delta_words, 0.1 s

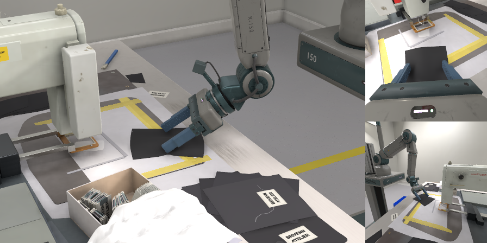R -42 597 1120, -82 57 -4, -5 0 100, 83. Camera 615, -1 45 89, 100 2 0

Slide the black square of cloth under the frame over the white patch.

R down 5 tipright 1 close 1
